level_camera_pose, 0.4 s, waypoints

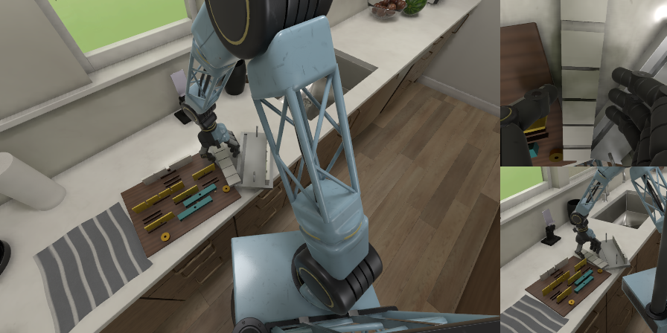R -121 715 546, 15 99 7, 90 -17 41, 69, tips 0 -47 175, 30 45 178, 0 45 178, -30 45 178. Camera 1677, 0 83 56, 100 0 0
R470679387515599507590483541069t500500500i500500500m500500500r500500500

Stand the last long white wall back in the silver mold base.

R470680387515599507589483542069
